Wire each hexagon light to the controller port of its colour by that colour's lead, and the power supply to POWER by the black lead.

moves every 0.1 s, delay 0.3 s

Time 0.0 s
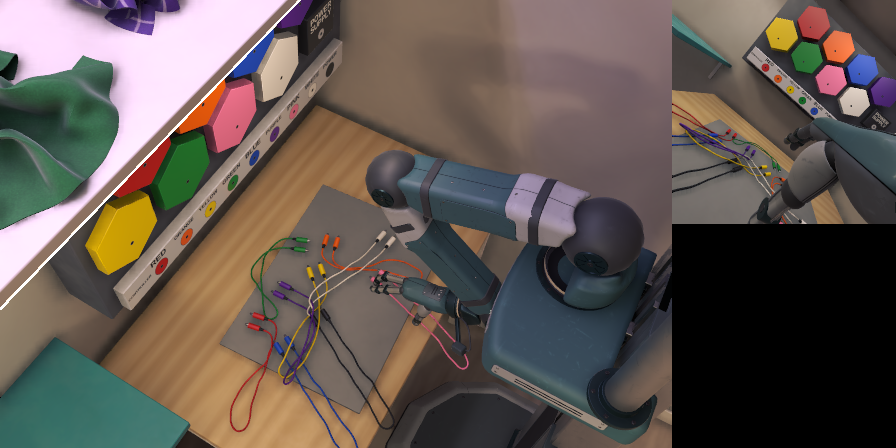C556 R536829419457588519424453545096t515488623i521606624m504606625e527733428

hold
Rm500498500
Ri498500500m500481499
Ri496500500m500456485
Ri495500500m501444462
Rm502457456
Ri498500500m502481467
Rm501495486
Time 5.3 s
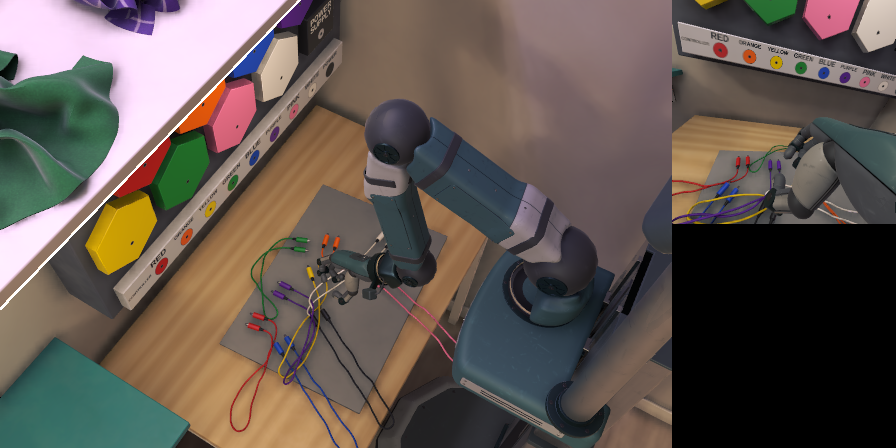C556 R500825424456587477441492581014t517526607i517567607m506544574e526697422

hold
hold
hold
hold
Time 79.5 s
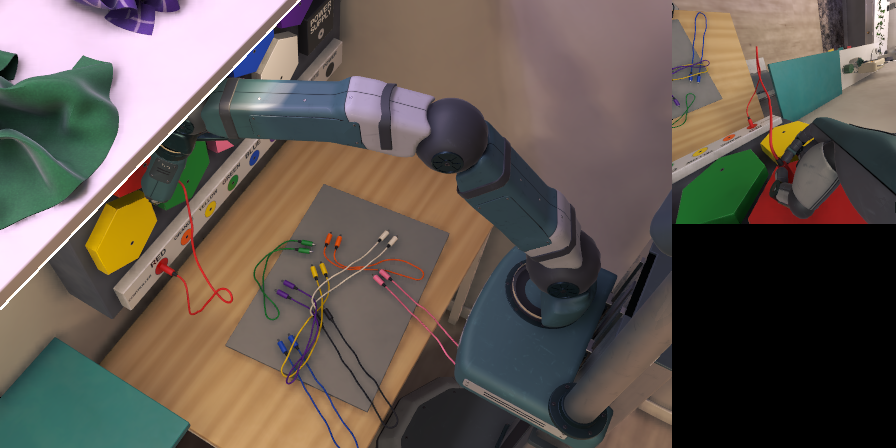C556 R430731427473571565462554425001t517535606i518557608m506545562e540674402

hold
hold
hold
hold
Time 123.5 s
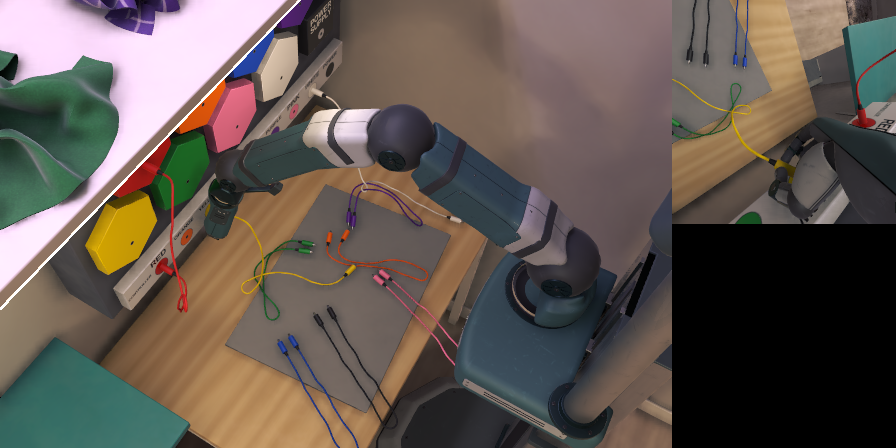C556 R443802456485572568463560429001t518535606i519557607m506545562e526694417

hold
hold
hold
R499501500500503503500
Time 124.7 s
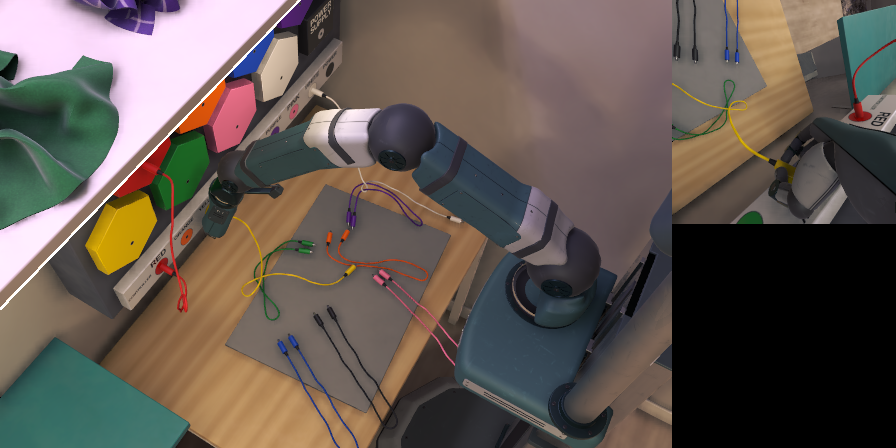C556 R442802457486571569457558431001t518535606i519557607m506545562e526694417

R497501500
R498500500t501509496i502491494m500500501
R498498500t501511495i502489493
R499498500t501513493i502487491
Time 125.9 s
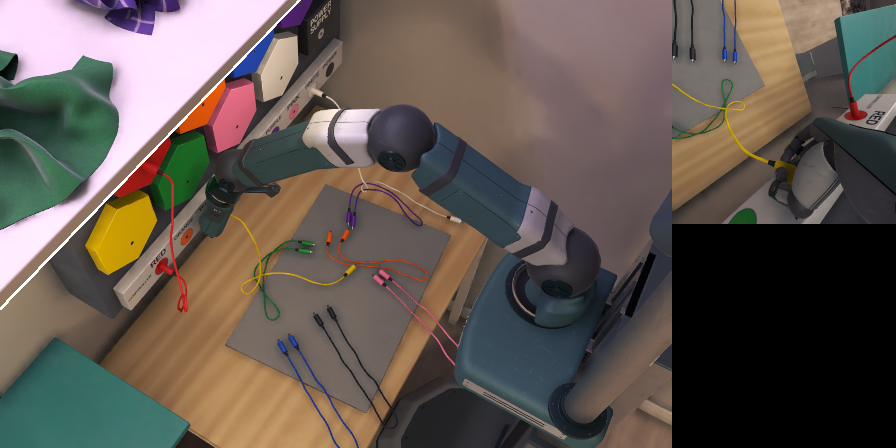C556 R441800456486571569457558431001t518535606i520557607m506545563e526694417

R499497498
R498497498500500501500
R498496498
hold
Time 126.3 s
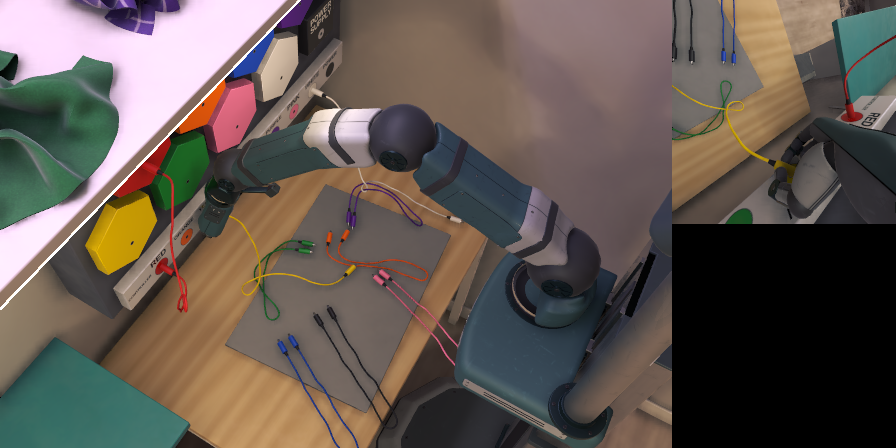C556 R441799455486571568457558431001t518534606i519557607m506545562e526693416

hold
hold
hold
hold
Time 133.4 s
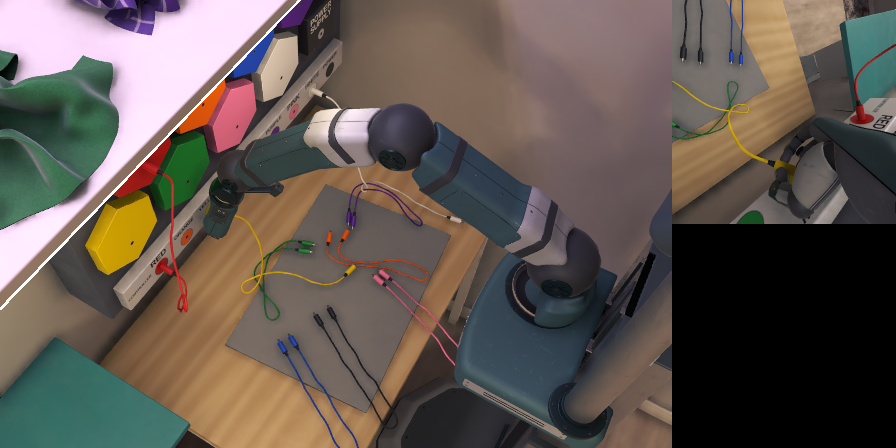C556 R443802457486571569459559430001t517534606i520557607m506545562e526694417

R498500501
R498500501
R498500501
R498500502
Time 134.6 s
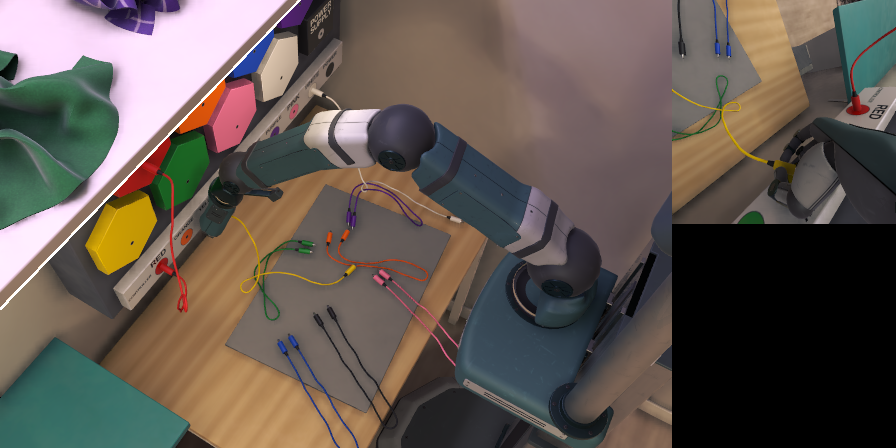C556 R441802457486571569451556433001t518534606i520557607m506545563e526695418

R500496498
R500497498
R500497497500500499500t502515491i503486490
R500497497t501511494i502489493m500500499
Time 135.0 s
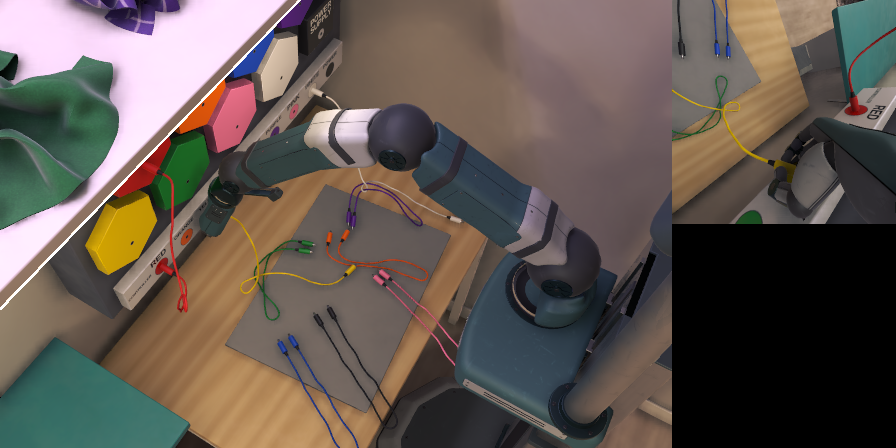C556 R441801457486571569451555433001t519535606i519557607m506545563e526694417

R500496497t500507497i501493496
R499496498500500500500
R499496498
R499496498500499499500
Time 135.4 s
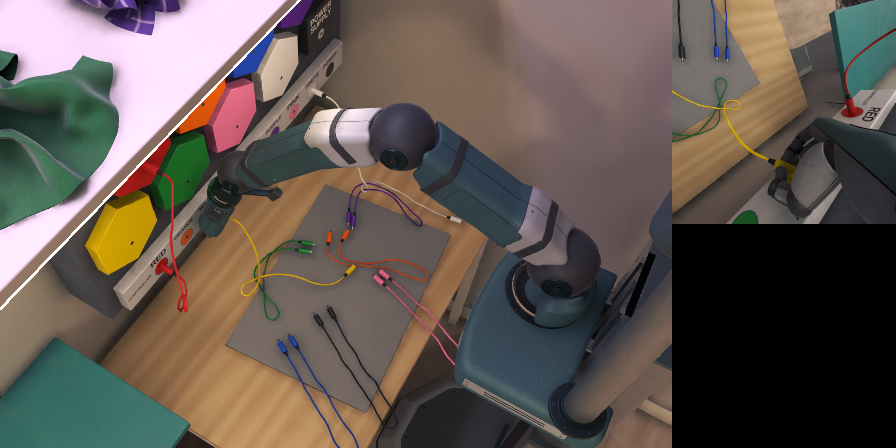C556 R441800456486571569451555432001t519535606i519557607m506545563e527693417

R498495498
hold
R500499499
hold
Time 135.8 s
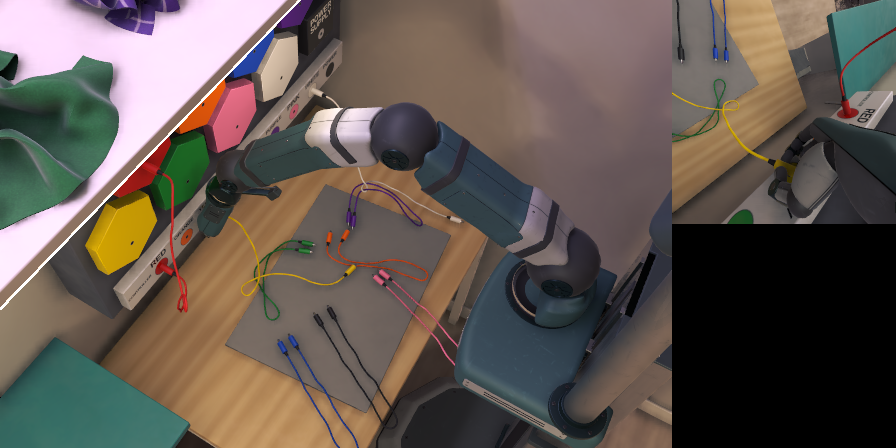C556 R441799455486571569452556432001t518535606i518557607m506545562e527692416

hold
hold
hold
hold
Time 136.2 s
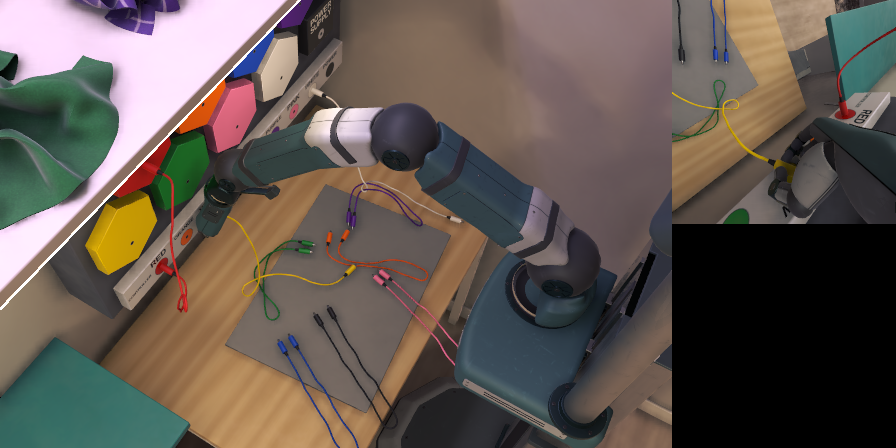C556 R440798454486572568453556432001t518535606i518557607m506545562e527692416

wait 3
R512500495
R526501489
R542502482t501508496i502491494m500500501
R553504478500500500500t501510495i502490493
R558509478498504501500t501512494i503488492
R556514481496510502500t501514493i503486491
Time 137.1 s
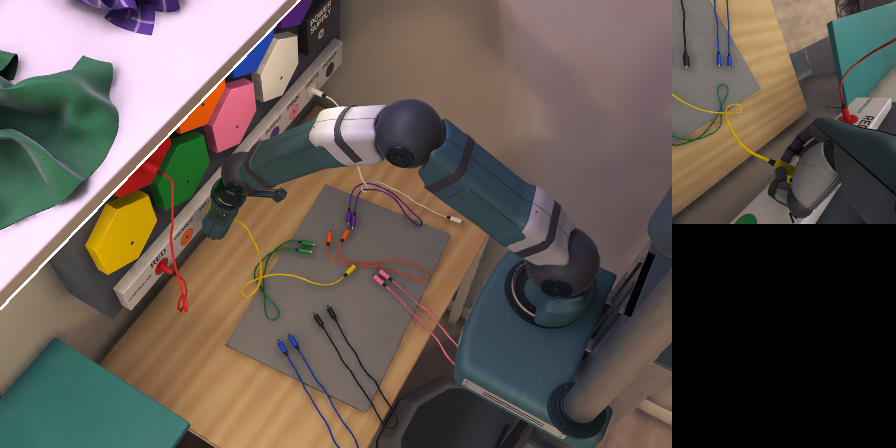C556 R446798452486572568453556432001t518535606i518557607m506545562e530688415

R544520490492520505500t501516491i503485489
R529525500489528507500t502517490i504483488
R517529507487532508500
R509530510486534509500t502519489i504482487
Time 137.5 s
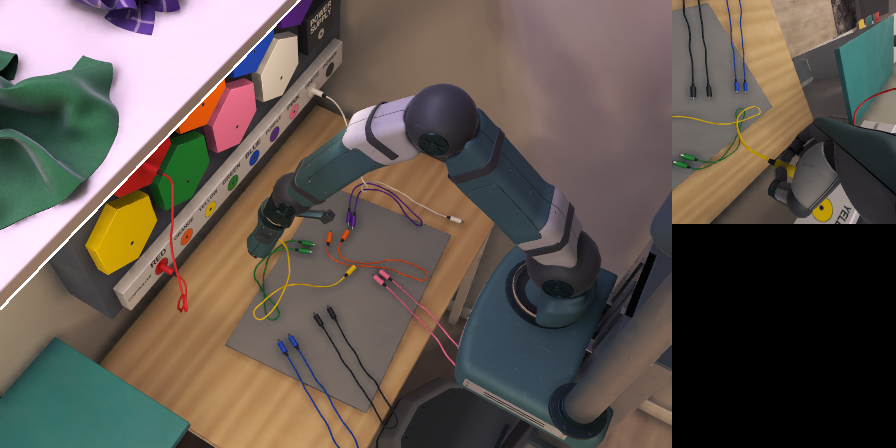C556 R469802443488573567447553434001t519535606i518557607m506545563e539677411

R507529512486535510500
R507529512486534511500
R507529512486534511500
R507529511486534512500
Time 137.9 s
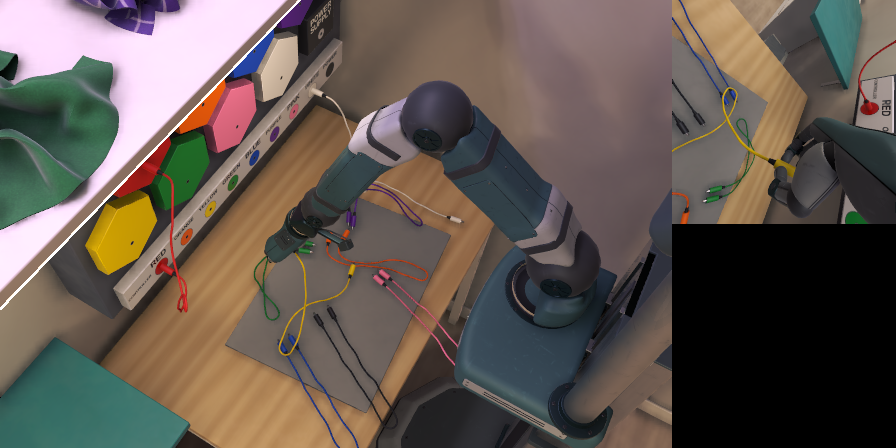C556 R479814445507584554416534458001t519535606i519557607m506545563e536681416

R507529511486533513500
R507530512485533513500
R507529512485533513500
R508529512485533514500
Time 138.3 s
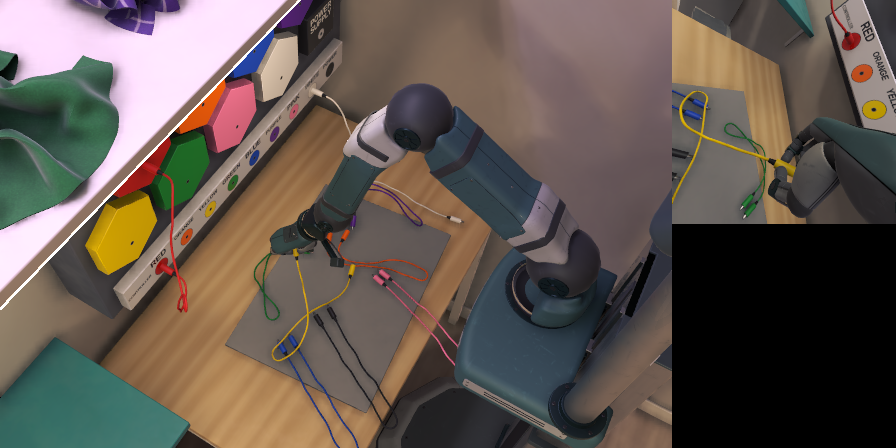C556 R482827449514595529401514501001t519535606i518557607m506545563e532690423

R508530511485532515500
R508530511485531515500
R507532510486529514500
R506534509488524512500
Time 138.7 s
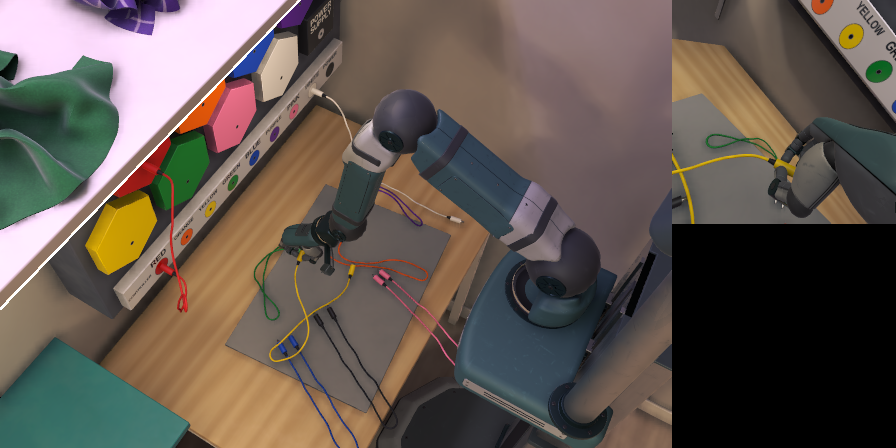C556 R485840452502600502412501547001t519535606i518557607m506545563e528701431

R505536506492516508500
R503536504496508504500t501517491i504483489
R501533502t501518489i504482487
R501527500
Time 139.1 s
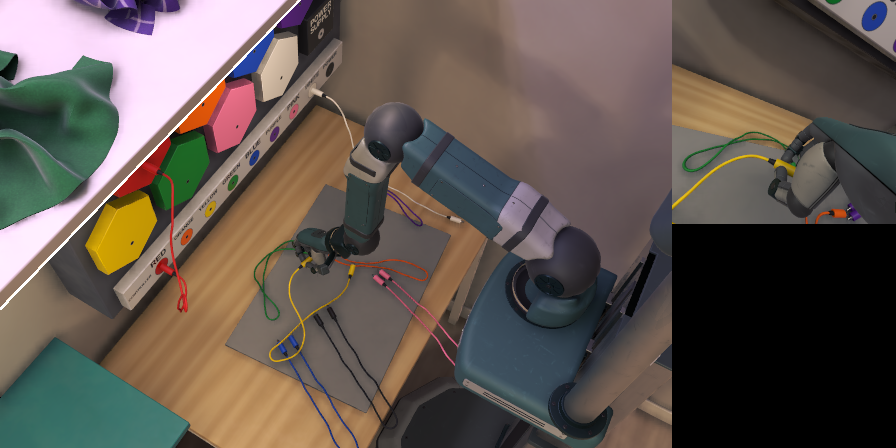C556 R486854456479597484439500579001t519535606i518557607m506545563e526716438

R501515500t501517491i504483488
Rt500513494i503486491m500500499
Rt500508496i502490494
hold
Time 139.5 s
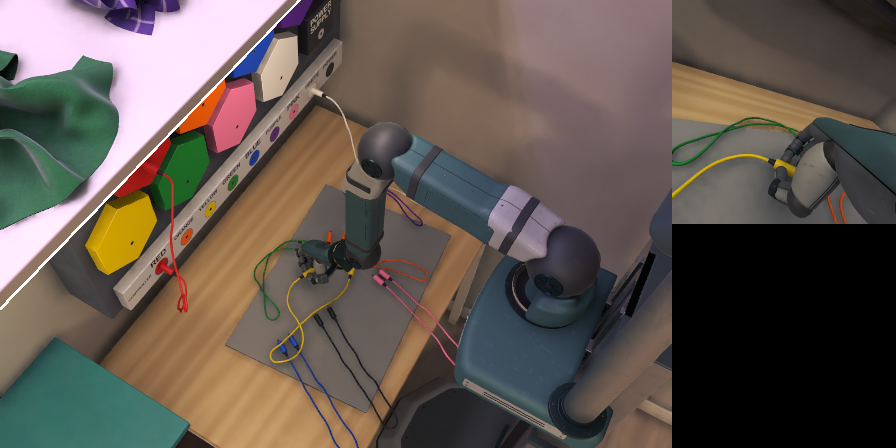C556 R487867456475595482445501583001t518535606i518557608m506545563e524731440

R500501500t500506497i502491495
R500505500t499504498i501493496
R500508500t499503499i501494497
R500508500501498499500t500502499i501496497m500500501
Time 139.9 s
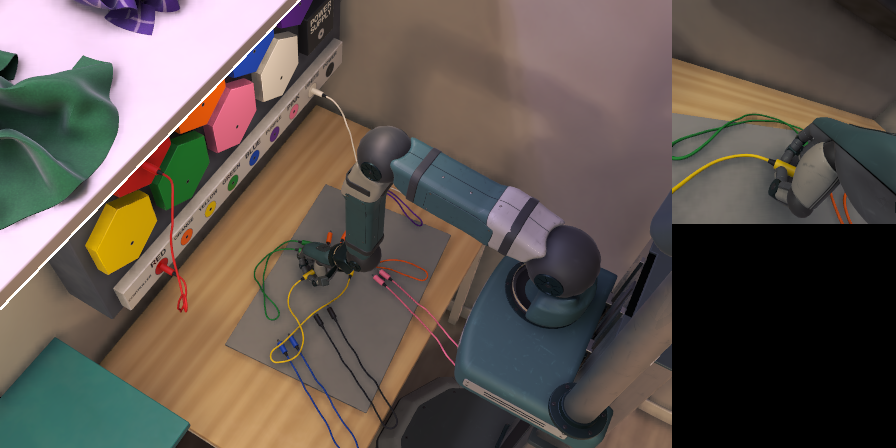C556 R487869456475595483444500583001t518535606i518557608m506545562e524732441

R500506500503495497500i501497498m500500502
R500503501506489493500t500502499m500499503
R499501500510482490500i500498499m500499504
R499500500514476487500
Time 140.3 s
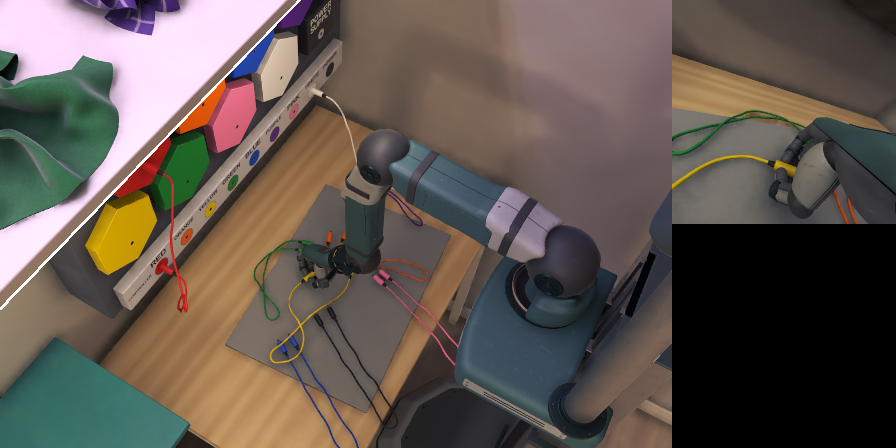C556 R487872456475595483444500583002t517534607i519557608m506545562e524735441

R499500500516472486500m500500503
R499500500518470487500
R499500499520469489500
R499500499522469492500
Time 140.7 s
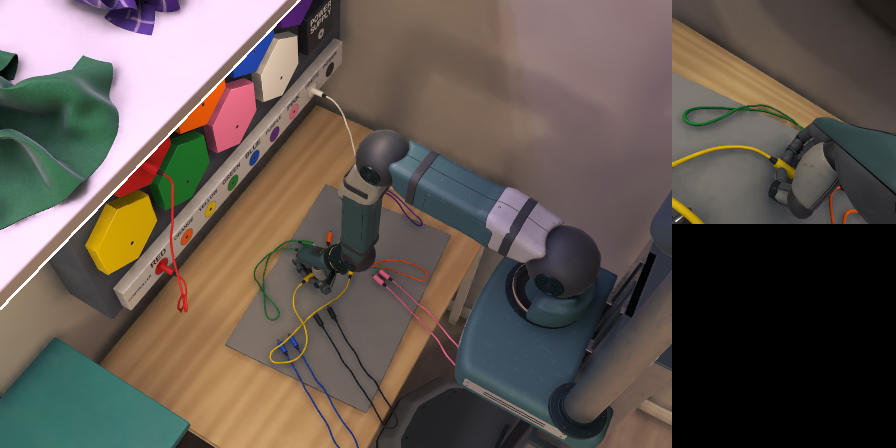C556 R487873457489599490428499570001t517534606i519557607m506544566e523733440

R499500499524470494500
R500500499525472497500
R500500499525475499500
R500500499522480500500
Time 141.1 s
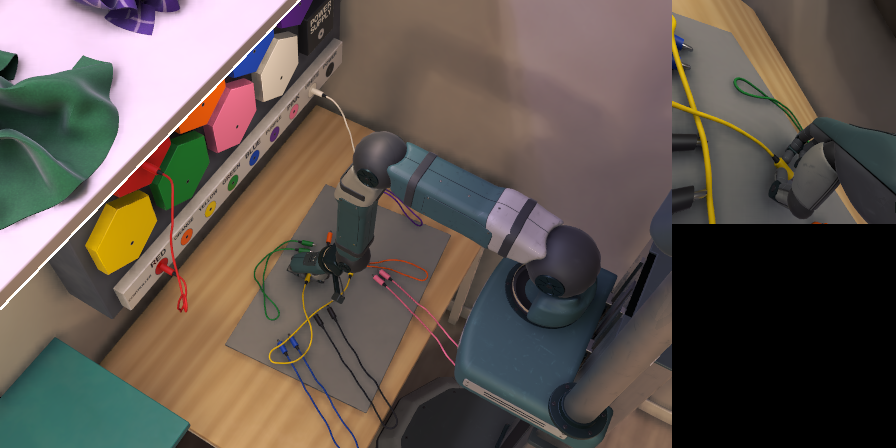C556 R487872458505597522403499526002t517534606i518557608m506544568e522733438

R500500499516487501500
R500501500508494501500
R500500500503498500500
hold
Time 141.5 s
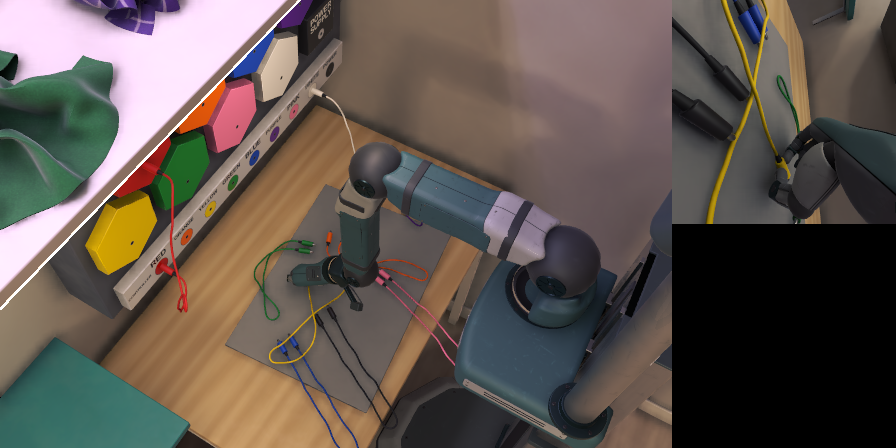C556 R487871459493583555401499489002t517534607i518557608m506544568e520737435

hold
R502495500t501504498i501496498
R505489498t501507497i501494497
R514480492t502510495i502491495m500500498
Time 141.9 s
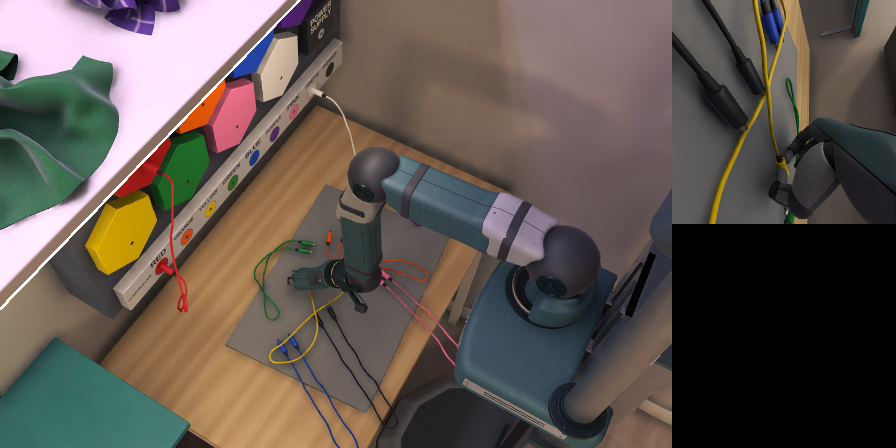C556 R487871459489579561402500483002t517534607i518557608m506544568e520739435

R523474486m500500497
R529469483500499499500t502511495i502490494
R528466482501498498500t502513493i502488493m500500497
R522461480502495495500t502515492i502487492m500501498
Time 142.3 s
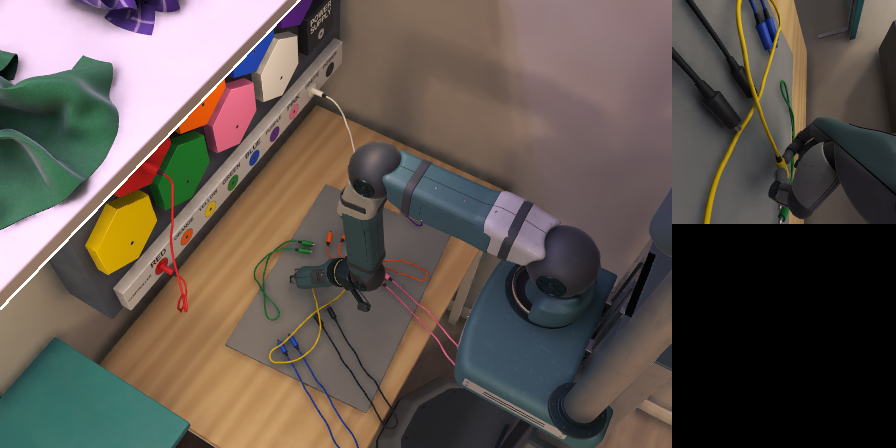C556 R488868458489579561401500483002t517534607i518557608m506544568e520734435

R515456478503490491500t502517491i503485491
R504452478505485487500t502519489i503483489
R495450478506481484500t502521487i504482487
R489449478506478483500
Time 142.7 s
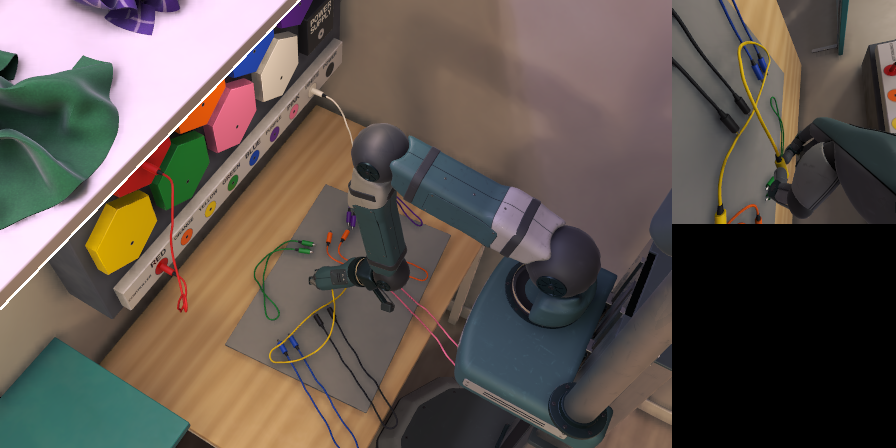C556 R500854450490579561402502480002t518534607i519557608m506544564e521720433

R488449478506477483500
R488448478506476483500
R487448478506476483500
R484449480505476484500
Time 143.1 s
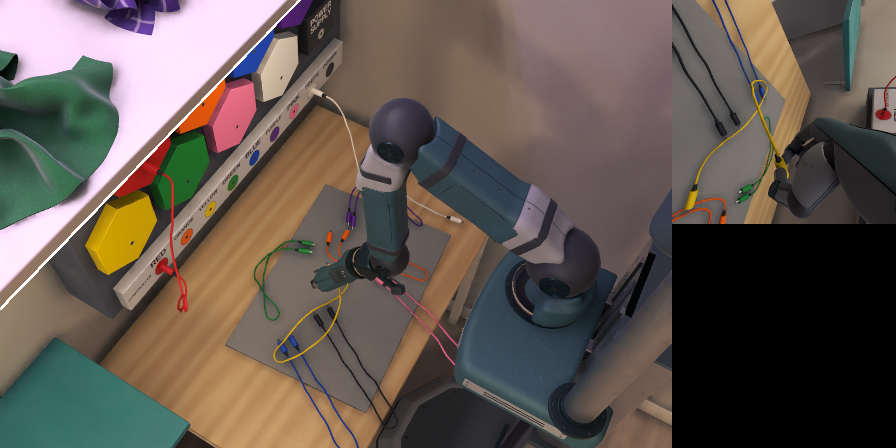C556 R500831440489575565414526456002t518534607i519557608m506545563e528693421

R479451484505477485500
R468460495504482487500
R456470507502488490500
R450484518501494494500
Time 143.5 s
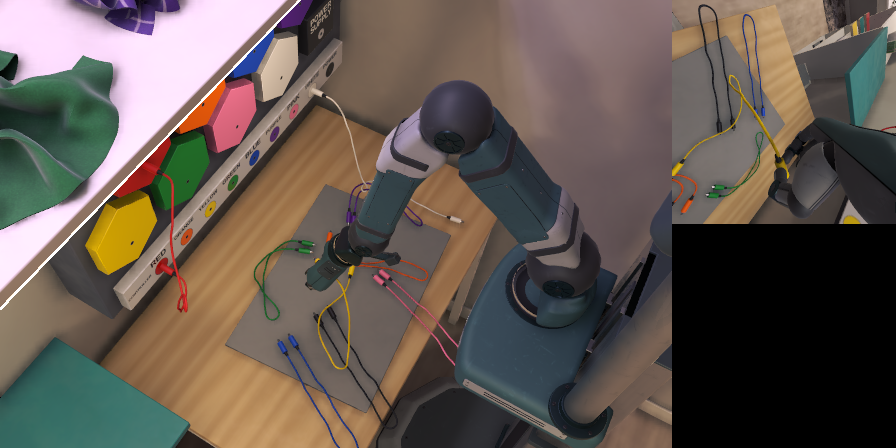C556 R495811432484572567439546436002t518534607i519557608m506545563e544672408

R449495525501499497500
R450501528500502499500
R451503529500503500500
R452504528500503501500
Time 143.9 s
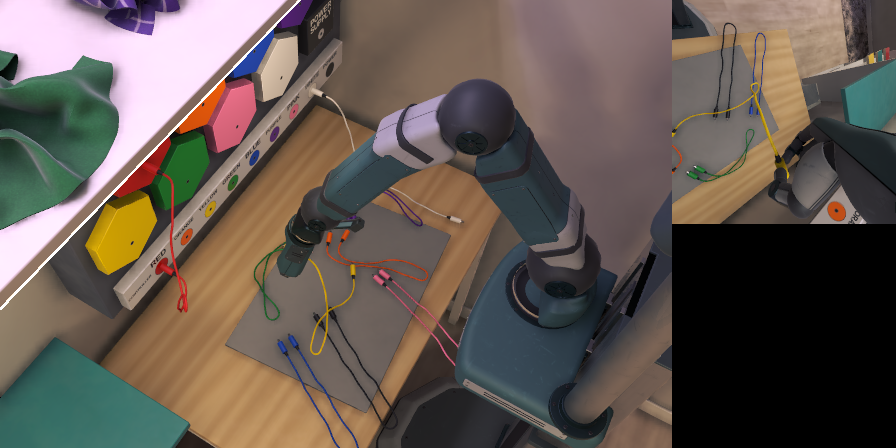C556 R480796431481572567464558427002t518534607i519557608m506545563e546670406

R454504527
R462503523500502501500
R471501517
R485500509
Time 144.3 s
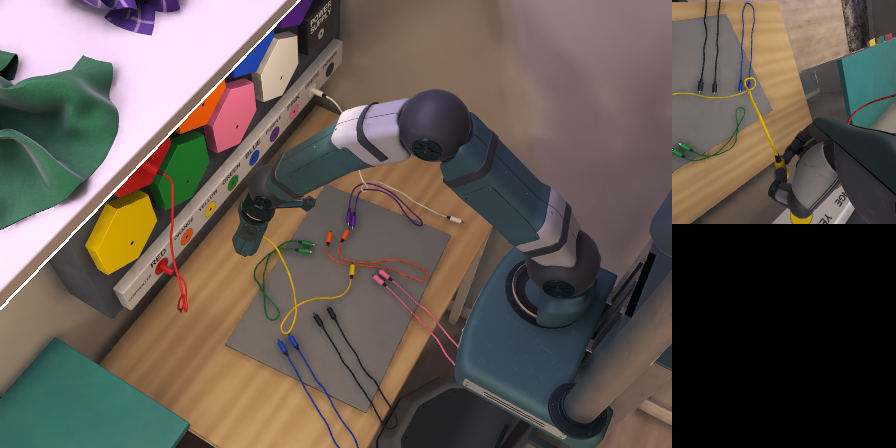C556 R456797444484572567463559428002t518534607i519557608m506545563e534681411

R495500503t502519488i503483489m500500499
Rt502517489i503485490
Rt501513492i502489493
Rt501510494i501491495
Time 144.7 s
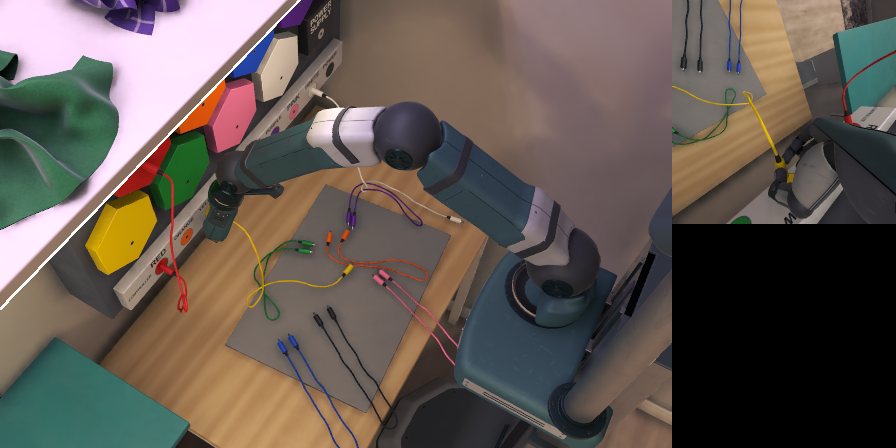C556 R444798452486572568461559429002t518534607i519557608m506545563e528690415

hold
hold
R501500500500500500500
hold
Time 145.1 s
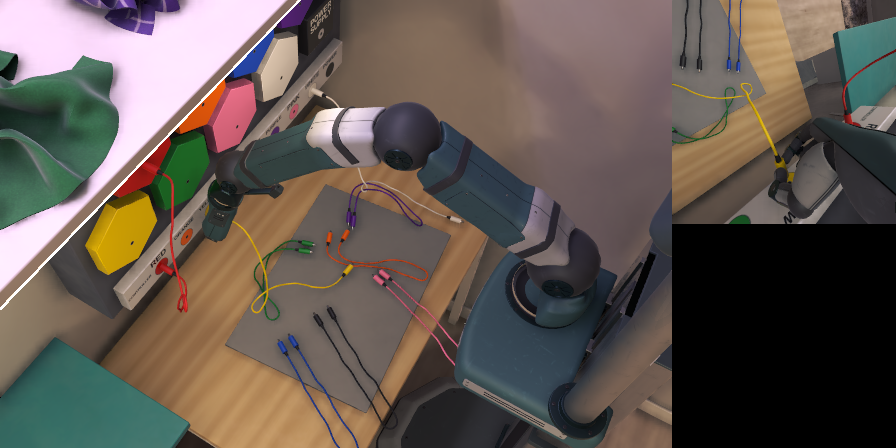C556 R444798452485572568461559429002t518534607i519557608m506545562e528691415

hold
hold
R498499501
R496498501
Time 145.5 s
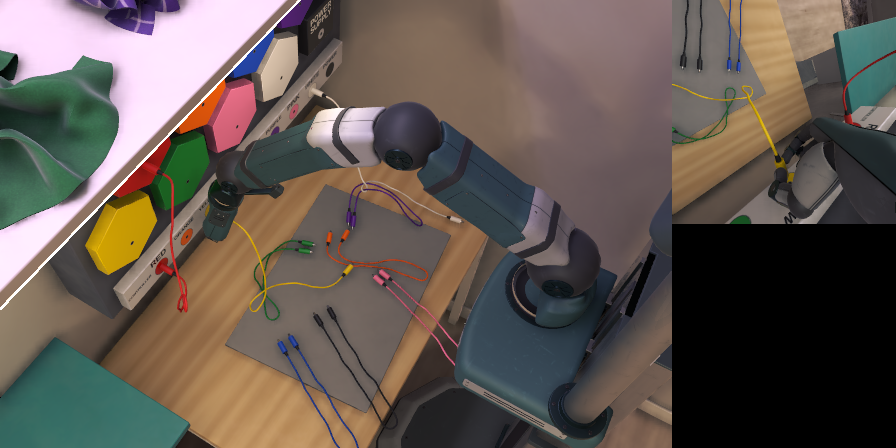C556 R444798452485572568461559429002t518534607i519557608m506545562e528690415

R497498501
R498499501
R498500501
R498500501
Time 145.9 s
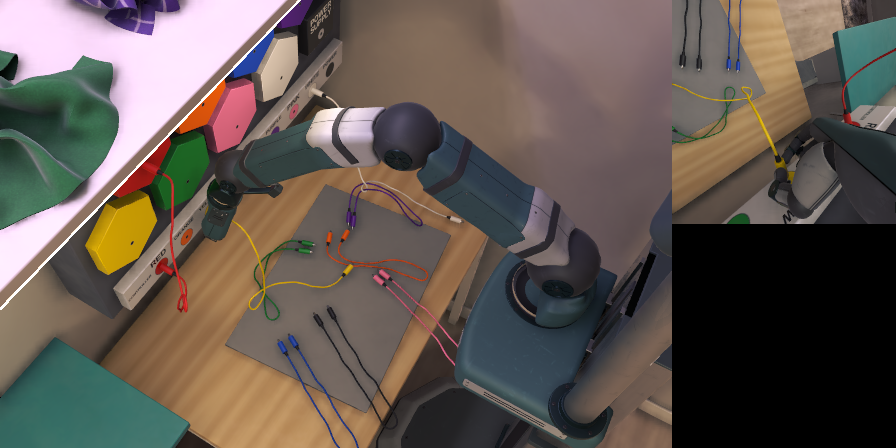C556 R443797452485572568461559429002t518534607i519557608m506545562e528691415

R498500502
R497499502
R497500501t501511494i501490494
R497501500500500501500t502513493i502488493
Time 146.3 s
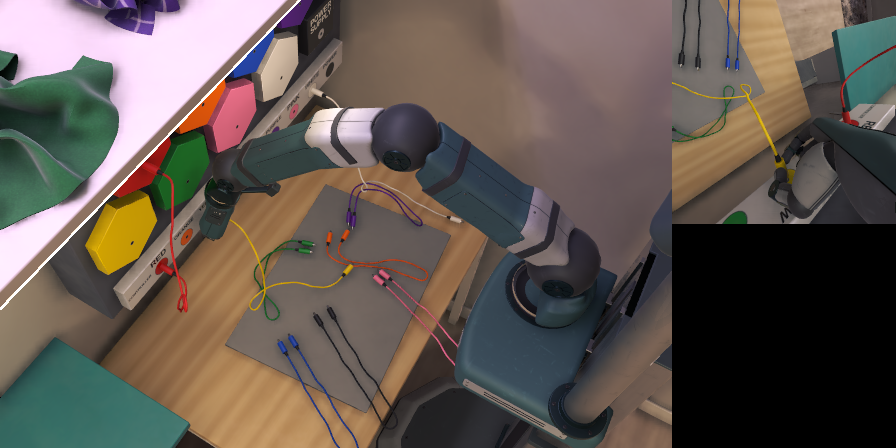C556 R442797453485572568461559429002t518534607i519557608m506545562e527691415

R498501501t501515492i502487492
R498500502t501517490i503485491
Rt501519489i503484489
R499501502t502521487i501483487
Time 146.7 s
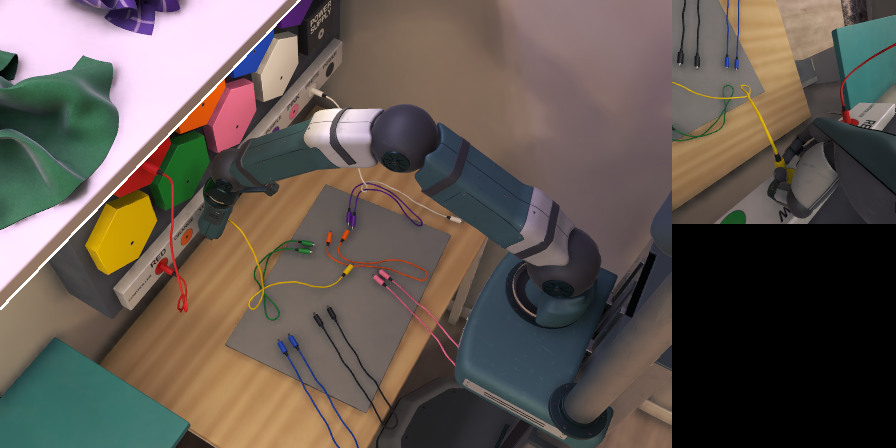C556 R442797453485572568461559429002t519534607i518557608m506545562e527692415

Rt502521487
Ri504482488
hold
hold
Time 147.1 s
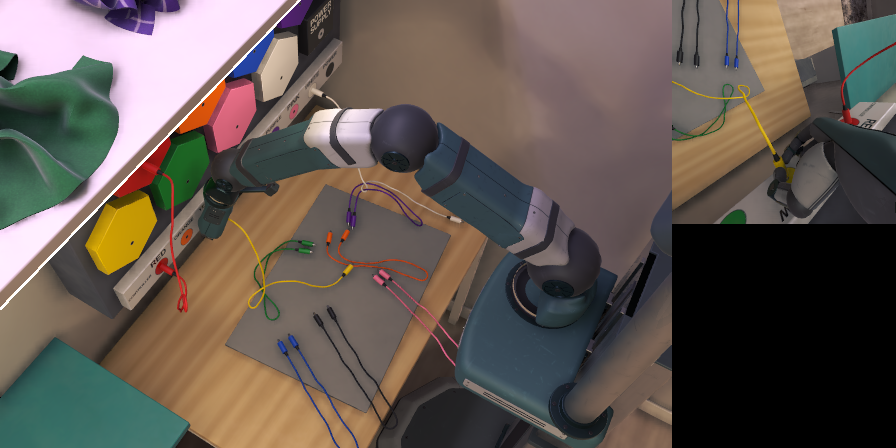C556 R441798453485572568461559429002t519534607i519557608m506545562e527692416

hold
hold
hold
hold
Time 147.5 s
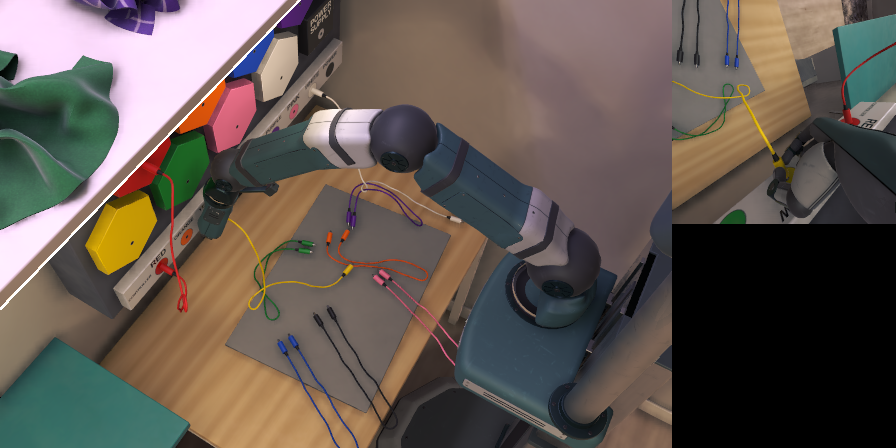C556 R441798453485572568461559429002t519534607i518557608m506545562e527692416

hold
hold
hold
hold
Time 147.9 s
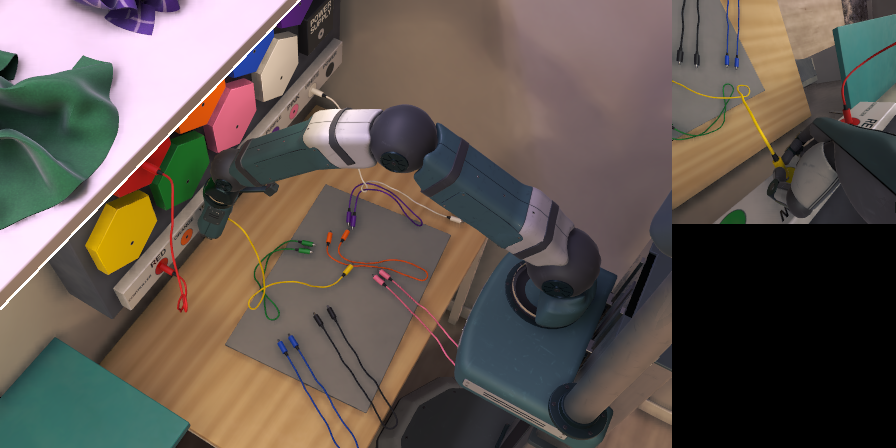C556 R441798453485572568461559429002t519534607i518557608m506545562e527692416

R500500500t500517490i503486491
Rt500506497i501495497
Rt500499500i500501500
Rt500496500i499503500
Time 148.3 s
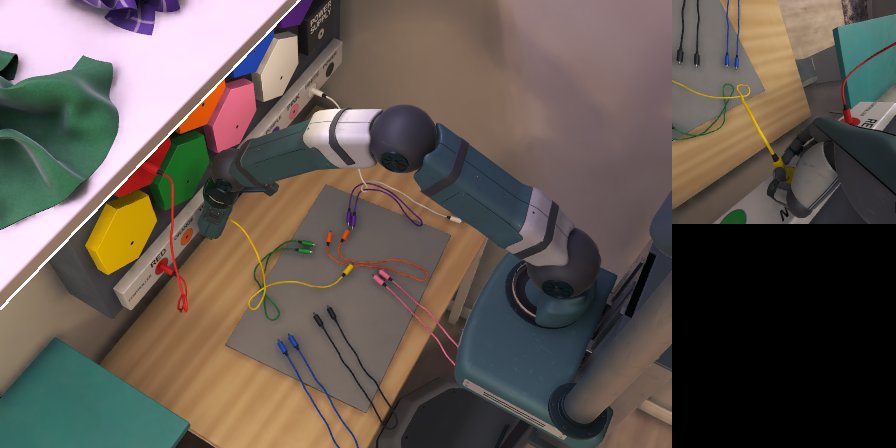C556 R441798453485572568461559429002t519534607i518557608m506545562e527692416

Rt500494501i499505500
Rt500495500
Rt499499500i499504500m500499505
Rt499502499i500502500m500499506
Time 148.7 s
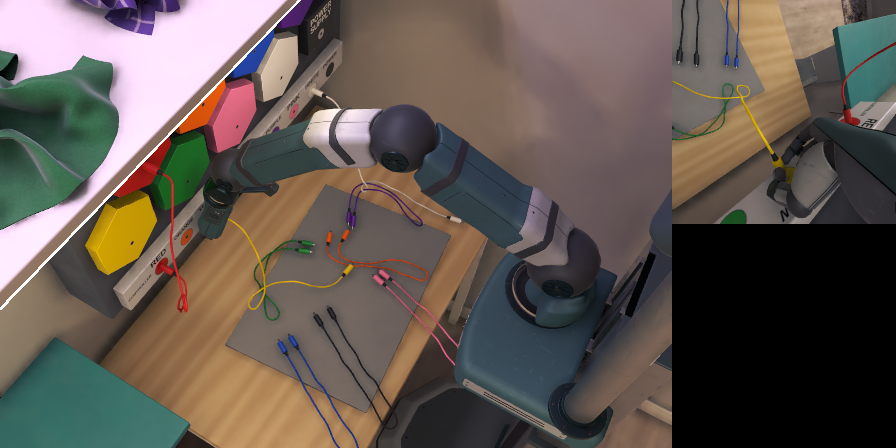C556 R441798453485572568460559429003t519533607i518558608m506545562e527692416

Rm500500506
Rm500500506
Rm500500506
Rm500499505
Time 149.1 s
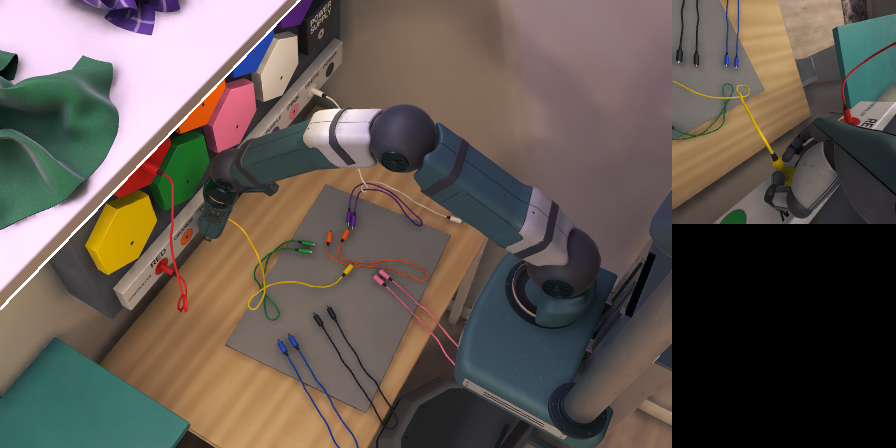C556 R441798453485572568460559429009t519529607i518563608m506544566e527692416

Rm500500502
R501500500m500500501
R503502500
R505504501
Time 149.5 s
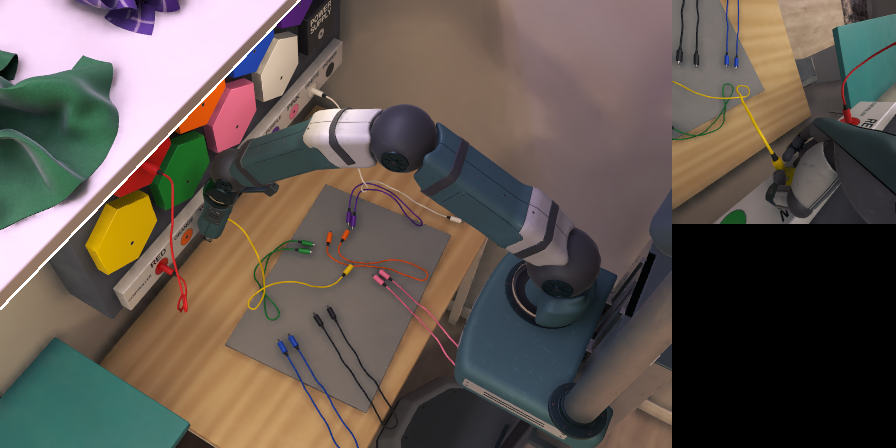C556 R441798453485572568461559429008t518531607i518563608m506544572e527692416

R504503501
hold
hold
Rt499505500i500495500
